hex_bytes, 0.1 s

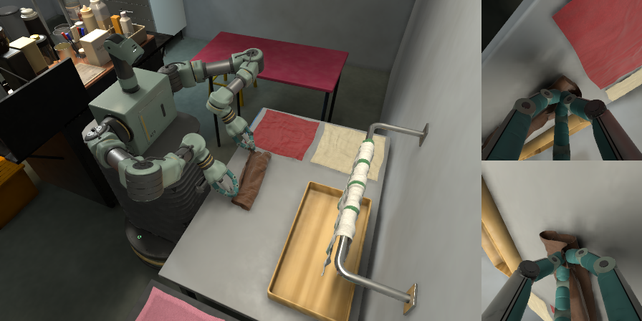R -68 938 711, 55 80 -25, -26 44 86, 3, tips 0 -3 148, 11 7 147, -10 8 148. L 6 937 955, 55 80 -25, 54 -11 83, 0, tips 0 4 148, 7 -4 149, -7 -4 150. Base. Camera 1769, -3 73 68, 100 4 0

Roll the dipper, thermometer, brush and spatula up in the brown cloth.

81A81780B7D581B804FFF800800800800800800800800800824803811801829803F2B800800800800800800800800800800800800
